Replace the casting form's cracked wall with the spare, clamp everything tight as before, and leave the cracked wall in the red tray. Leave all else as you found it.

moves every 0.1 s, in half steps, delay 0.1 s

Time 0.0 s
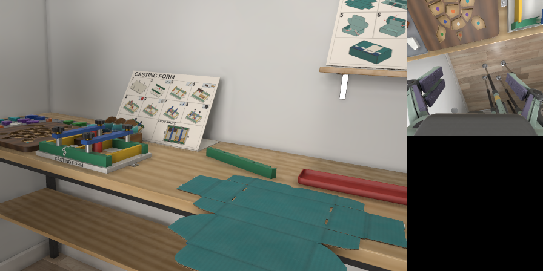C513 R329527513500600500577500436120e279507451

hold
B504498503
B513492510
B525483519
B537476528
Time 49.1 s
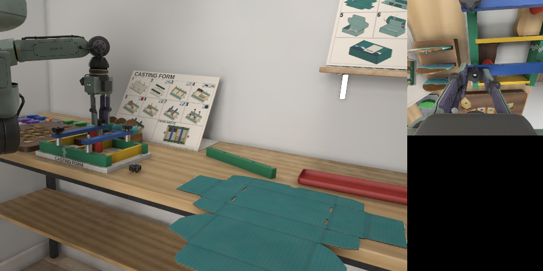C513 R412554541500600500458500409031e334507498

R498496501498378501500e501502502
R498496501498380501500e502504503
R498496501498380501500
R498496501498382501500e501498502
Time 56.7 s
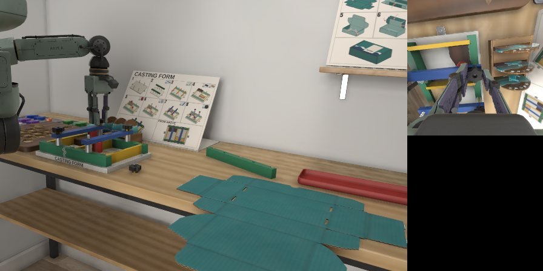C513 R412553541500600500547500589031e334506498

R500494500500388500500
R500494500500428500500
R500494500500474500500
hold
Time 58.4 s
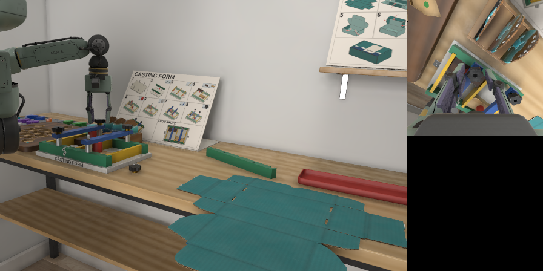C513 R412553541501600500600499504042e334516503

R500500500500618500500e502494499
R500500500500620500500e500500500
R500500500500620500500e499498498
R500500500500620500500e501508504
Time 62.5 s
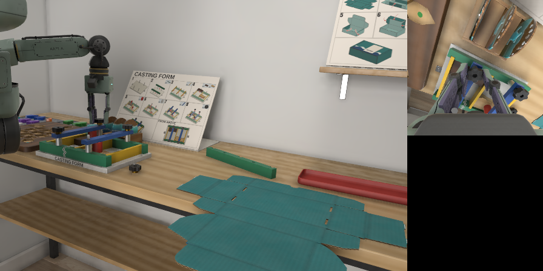C513 R412553541500600500598500522031e334507498

R498496501500382500500e501502502
R500496500500380500500e500504503
R500494500500382500500
R500494500500380500500
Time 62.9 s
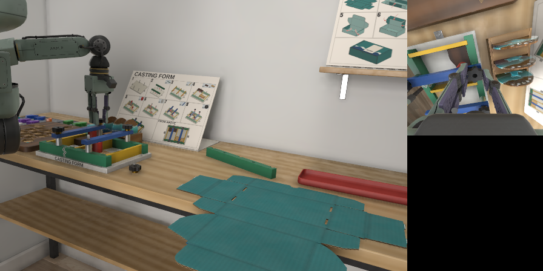C513 R412553541500600500547500588031e334507498

R499494498500386500500
R499494498500428500500
hold
R500494500500496500500
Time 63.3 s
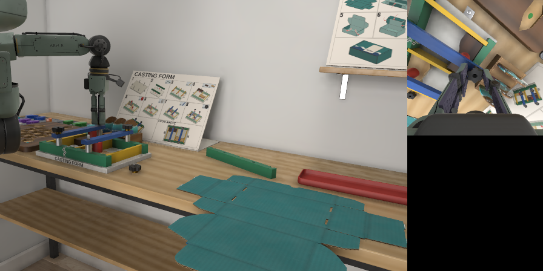C513 R412553541500600500484500599031e335502496

hold
R500494500500502500511
R499494498500506500500
R499494498500518500500
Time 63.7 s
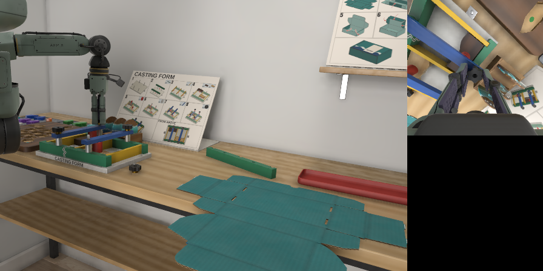C513 R412553541500600500484500599034e335502496

R499498498500556500500
R501502502500592500500e497538520
R500504500500610500500
R500502500500614500500e499542521
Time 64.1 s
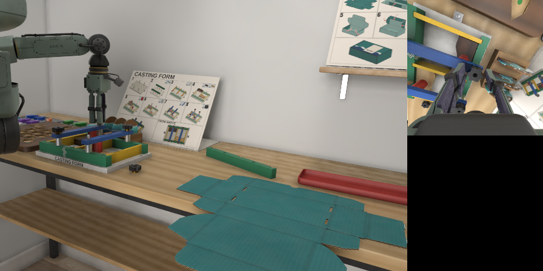C513 R412552541500600500522500598042e334506498

R500502500500616500500
R500500500500614500500e505538519
R500502500500616500500e502512506
R500500500500618500500e501502502
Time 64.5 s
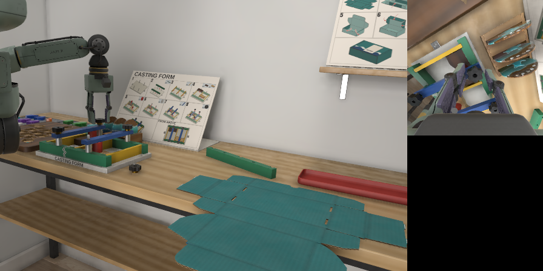C513 R412553541501600500587499549042e334515502

R499500498500618500500e502494499
R500502500500616500500e501502502
R500500500500614500500e501502502
R500500500500616500500e501502502
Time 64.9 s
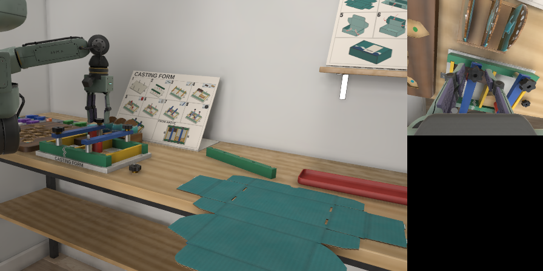C513 R412553541500600500590500457042e334516503

R500500500500616500500e500498500
R500500500502616499500e499498498
R500502500502614499500e498506501
R500502500500616500500e499498498
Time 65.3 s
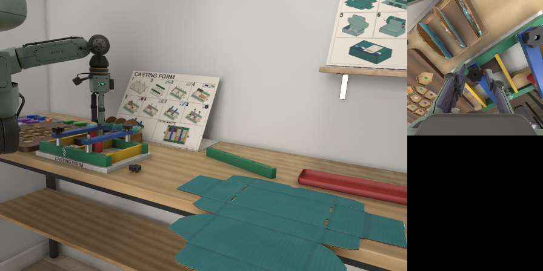C513 R412553541500600500528500404042e334516503

R500500500500618500500e501502502
R500500500500614500500e500494497
R500500500500616500500e502504503
R500500500500608500500e498494497
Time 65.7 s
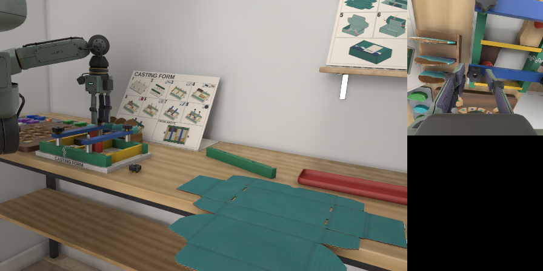C513 R412553541500600499447499415042e334516503

R500500500502570499500e498488494
hold
R500500500500504500500
hold
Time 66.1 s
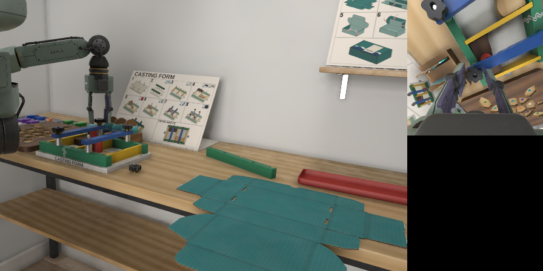C513 R412553541500600500417500444042e334514502

hold
R500498500500494500460
R500498500500480500460
R500500500500444500460e500480490
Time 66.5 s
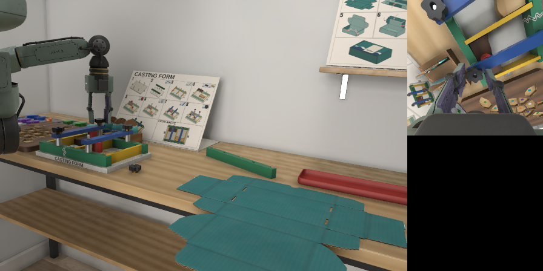C513 R412553541500600500418500443042e334514502

R500500500500410500462
R500500500500390500500e500458480
R500498500500386500500e500472487
R500498500500386500500e501488494
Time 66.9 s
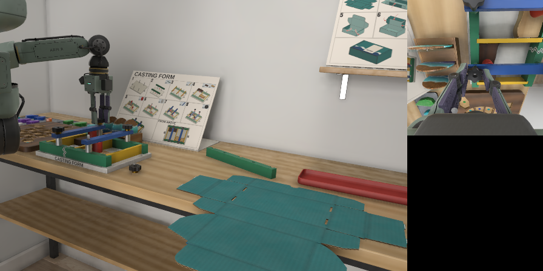C513 R412553541500600500461500408032e334509499

R501498502500386500500e498506501
R501498502500388500500
R501498502500388500500e501500502
R501498502500388500500
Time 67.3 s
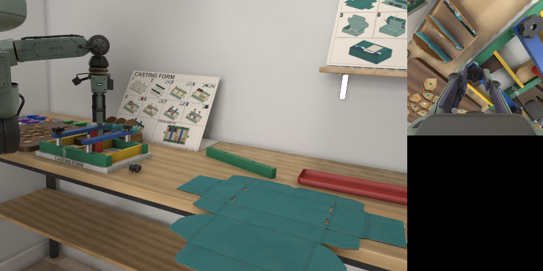C513 R412553541500600500552500414031e334507498

R501498502500386500500e501502502
R501498502498384501500
R500496503500388500500e501502502
R498496501500388500500e502502503
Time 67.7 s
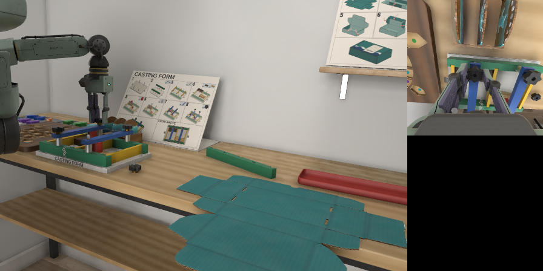C513 R412553541500600500596500471031e334507498

R498496501500386500500e501506504
R498496501500388500500e502496499
R498496501500386500500e502498499
R498496501500384500500e502492496
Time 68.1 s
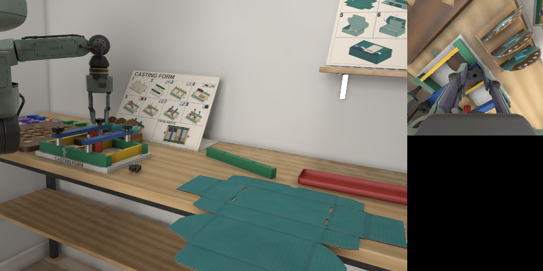C513 R412553541500600500581500558031e334507498

R498496501500384500500e501500502
R498496501500386500500
R500494500500394500500
R499496498498432501500
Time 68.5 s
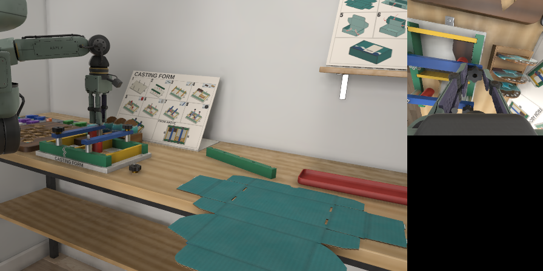C513 R412553541500600500521500598031e334506498

R500500500500472500500
hold
hold
R500480497500504500500
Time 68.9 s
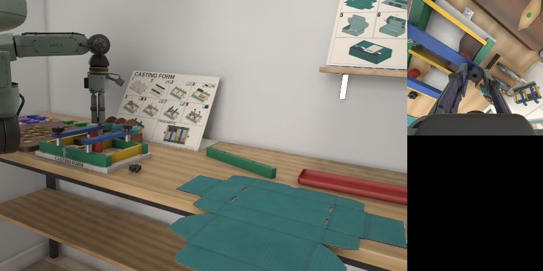C513 R412552541500600500490500600031e334503496

R505462496500512500500
R521458484500544500500e518490507
R541464471500578500500e527502519
R555480460501598502500e534516532
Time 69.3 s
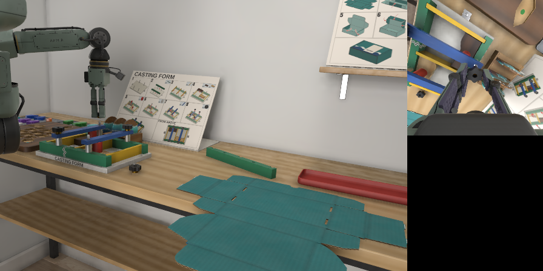C513 R414546539501600500504500600031e336502497

R562492456500606500500e539528541
R564498456498606501500e542528541
R566500455500608500500e549528541
R565502453500606500500e552528538
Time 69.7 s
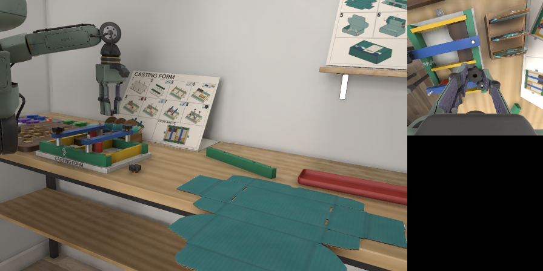C513 R427543531500600500571500570031e344506504

R563500454500608500500e556530538
R563500454499608498500e561526534
R563502454499606498500e555502519
R565508453500608500500e558498516
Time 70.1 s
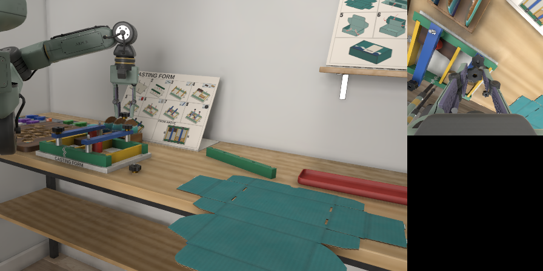C513 R440543521500600500600500500031e355512512

R560516457500604500500e561516521
R557532459499608498500e553514517
R552544466499608498500e544520514
R546552468500606500500e540518513
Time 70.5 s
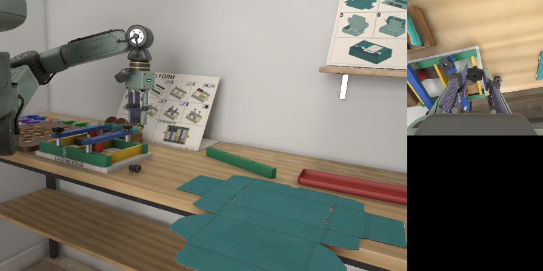C513 R453547512500600500570500429031e367513516

R543560470499606498500e537522512
R539564473500608497500e538534514
R535562473500602497500e530526510
R527566479500584500500e520520507
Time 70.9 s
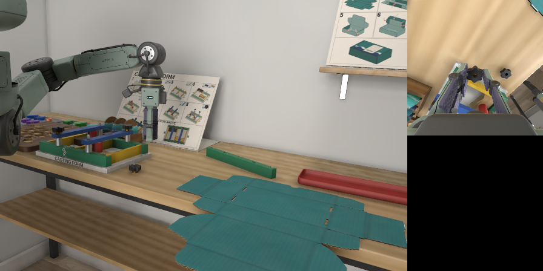C513 R464561505500600499490500401031e377520519

R518566487500562500500e516528508
R508554494499532498500e503530508
R502536499502510499500e501520504
R498516501e497510502
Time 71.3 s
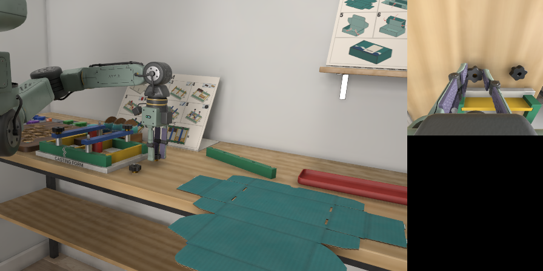C513 R467574502500600499454499411031e379525521

R500504500500500500500e498504501
R500502500
hold
R500502500500500500517
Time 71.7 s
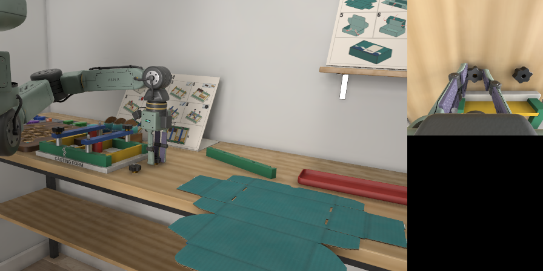C513 R467575502500600500453500412031e379525521

hold
hold
hold
hold
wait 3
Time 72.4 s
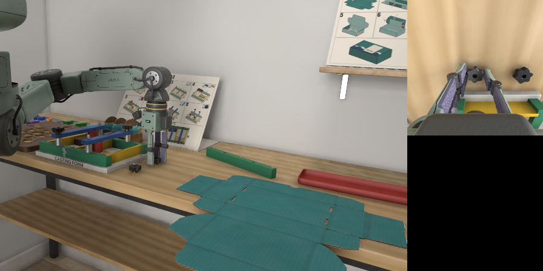C513 R467575502500600500453500412039e379525521

hold
hold
R500496500
R500480500
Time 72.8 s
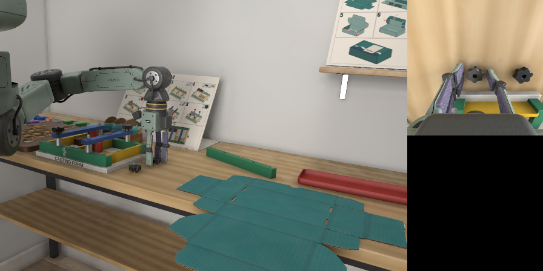C513 R467575502500600500453500412048e379525521

R497460502500508500500
R485438514500538500500e488478494
R471422527500570500500e470458487
R456418538500592500500e462462486
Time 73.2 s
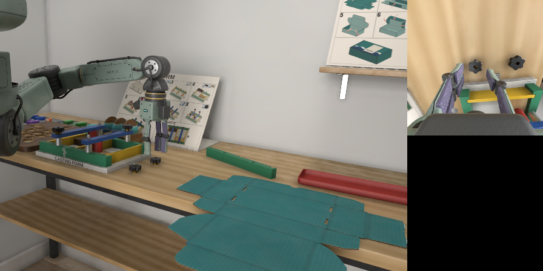C513 R465565504500600500438500421048e378523520

R448420544500600500500e452462484
R445432550500602500500e452470484
R440440556500602500500e448472482
R433464561500602500500e444486482
